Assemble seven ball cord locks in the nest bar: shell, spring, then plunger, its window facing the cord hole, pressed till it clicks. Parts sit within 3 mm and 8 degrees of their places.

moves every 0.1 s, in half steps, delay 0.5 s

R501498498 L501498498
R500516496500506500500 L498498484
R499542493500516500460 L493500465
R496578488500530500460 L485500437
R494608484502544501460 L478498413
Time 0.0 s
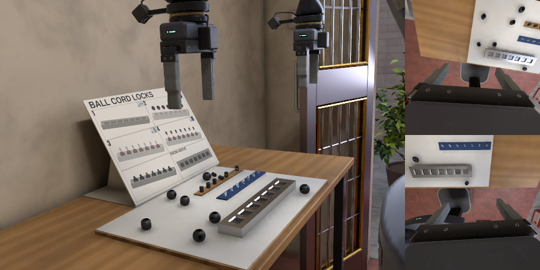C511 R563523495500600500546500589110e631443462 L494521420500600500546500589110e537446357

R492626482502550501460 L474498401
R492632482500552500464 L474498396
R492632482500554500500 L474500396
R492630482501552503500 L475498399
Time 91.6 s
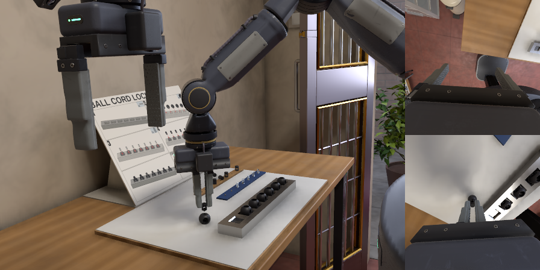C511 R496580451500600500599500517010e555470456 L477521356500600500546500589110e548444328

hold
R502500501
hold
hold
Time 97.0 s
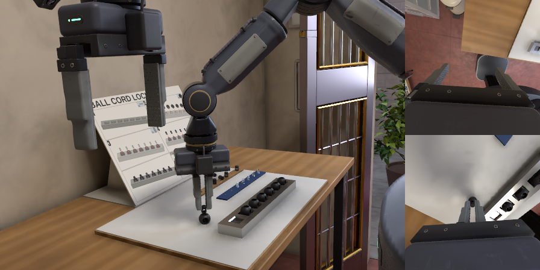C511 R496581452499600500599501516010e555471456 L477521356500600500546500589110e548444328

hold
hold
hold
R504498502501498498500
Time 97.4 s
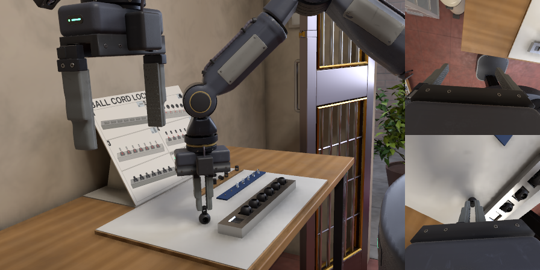C511 R496582452500600500599500516010e555471456 L477521356500600500546500589110e548444328

R504500502
hold
R502500501
hold
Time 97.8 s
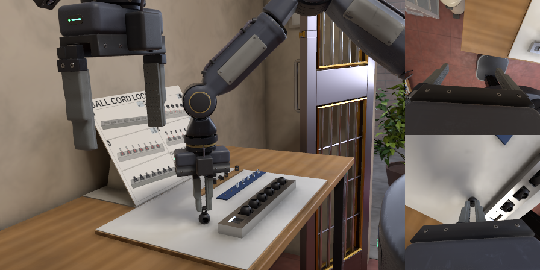C511 R496582452499600500599501516010e555471456 L477521356500600500546500589110e548444328

hold
hold
hold
hold
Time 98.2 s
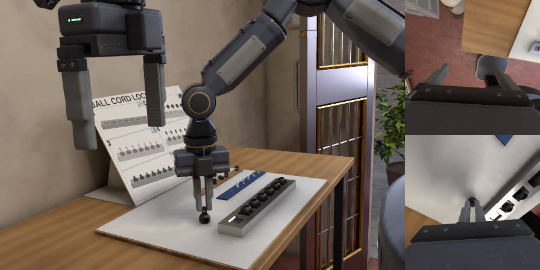C511 R496582452500600500599500517010e554471456 L477521356500600500546500589110e548444328

hold
R502500501
hold
R503500499
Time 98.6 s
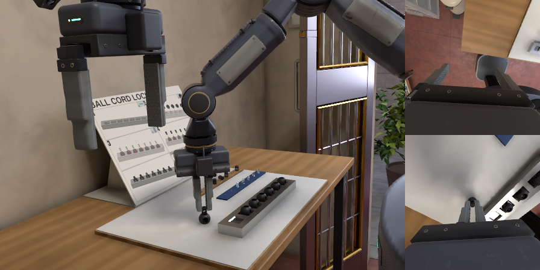C511 R496582452500600500599500517010e554471456 L477521356500600500546500589110e548444328

R503500497
hold
R503500497
R502500496
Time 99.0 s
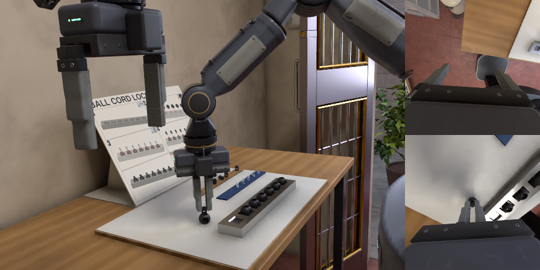C511 R496582452500600500599500517010e554471456 L477521356500600500546500589110e548444328

R502500494
hold
R503500497
R503500497
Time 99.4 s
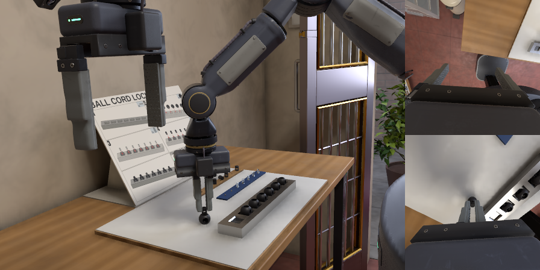C511 R496582451500600500599500517010e554471455 L477521356500600500546500589110e548444328

R503500497
hold
R503498499
R502494501
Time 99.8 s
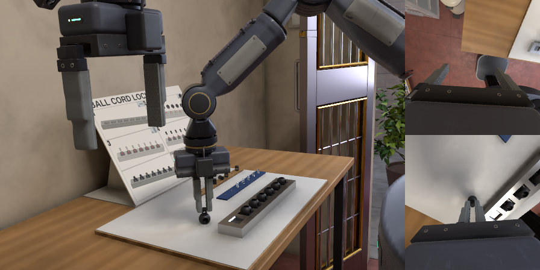C511 R496582451500600500599500517010e554471455 L477521356500600500546500589110e548444328

R501486503
R500480504
R502478505
R501480507
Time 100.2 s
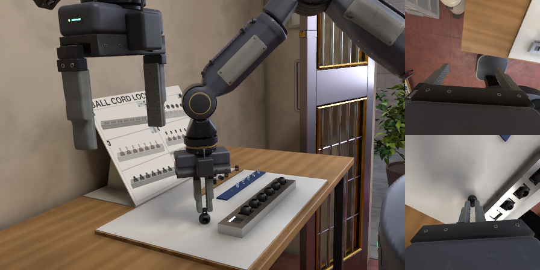C511 R496582450500600500599500517010e554471455 L477521356500600500546500589110e548444328

R501486507
hold
R502498501
hold
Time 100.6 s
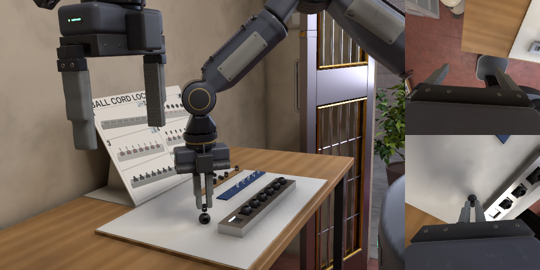C511 R496579451500600500599500517010e556469455 L477521356500600500546500589110e548444328

R502500501
R502508501499502502500
R502516501
R502518501
R502514501
R502508501
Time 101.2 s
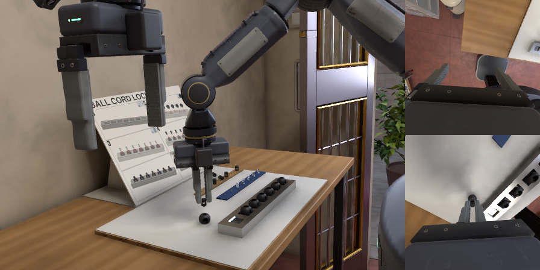C511 R496577452500600500599500517010e556469455 L477521356500600500546500589110e548444328

R502504501
R502504501
hold
hold
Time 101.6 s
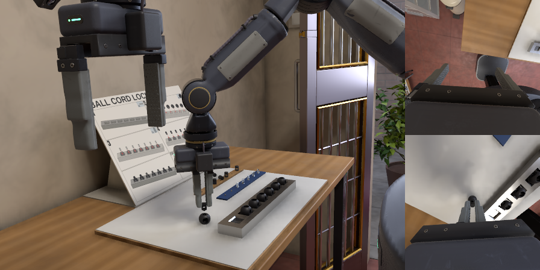C511 R496580452500600500599500516010e555470455 L477521356500600500546500589110e548444328

R503500499
R503502499
hold
R503500499
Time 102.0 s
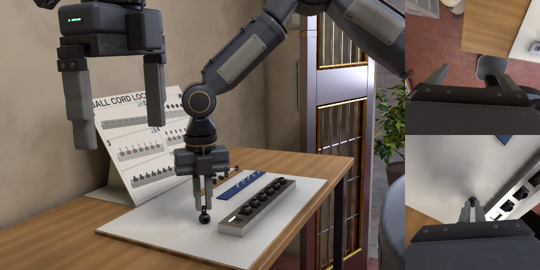C511 R496582452500600500599500516010e555471455 L477521356500600500546500589110e548444328

R503500497
hold
R503500497
R504500495
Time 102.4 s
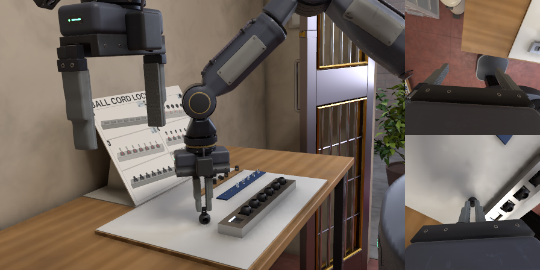C511 R496582452500600500599500516010e554471455 L477521356500600500546500589110e548444328

R502500494
R502500496
R502500496
hold
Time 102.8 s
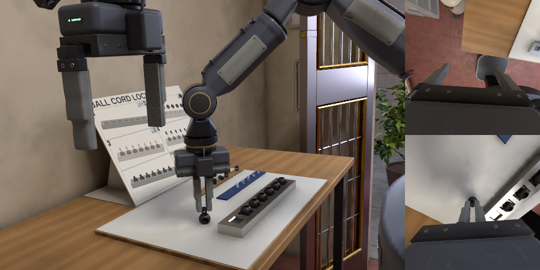C511 R496582451500600500599500516010e555471455 L477521356500600500546500589110e548444328

hold
R503498499
R502494501
R501486503
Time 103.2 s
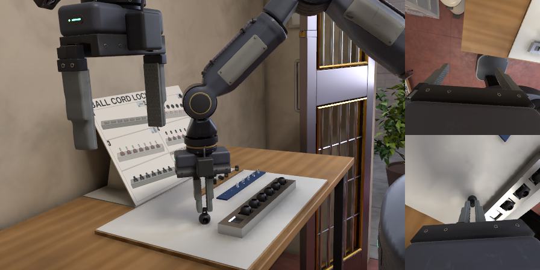C511 R496582450500600500599500516010e554471455 L477521356500600500546500589110e548444328

R500480504
R501478507
R501480507
R500486504
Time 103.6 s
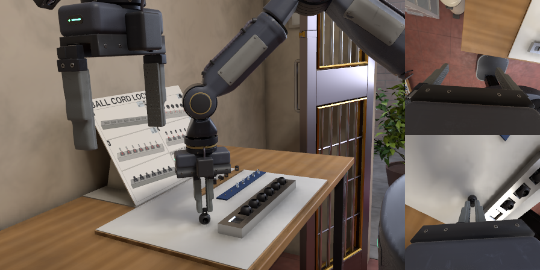C511 R496582450500600500599500516010e555471455 L477521356500600500546500589110e548444328

R501494503
hold
hold
hold
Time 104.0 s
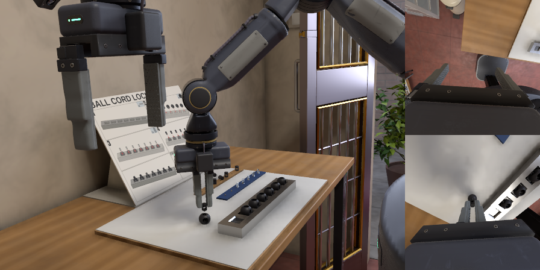C511 R496578451500600500599500516010e556469455 L477521356500600500546500589110e548444328

R517486501500484500500
R535472499500466500500e528478520
R553472498500446500500e540470529
R566486497500430500500
R573496496500422500500
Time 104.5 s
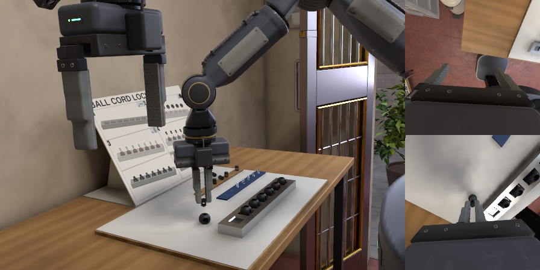C511 R496577452500600500599500516010e557468455 L477521356500600500546500589110e548444328

R572504498500424500500
R561504499501436498500
R546502499501454498500
R522498498500476500500
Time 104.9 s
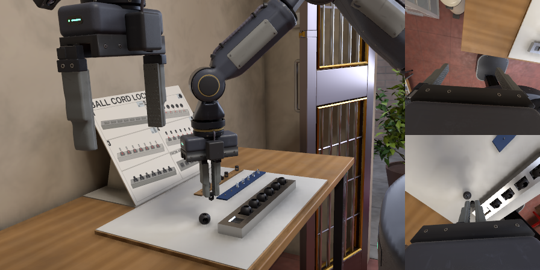C511 R504573451500600500590500543010e564463460 L477521356500600500546500589110e548444328

R509500499
hold
hold
R500510500
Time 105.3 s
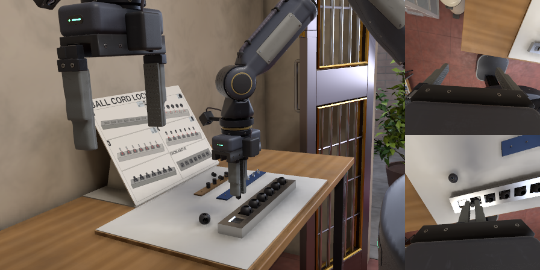C511 R517574451500600500559500581010e571459465 L477521356500600500546500589110e548444328

R501520498
R503522499
R502516501
R502512501
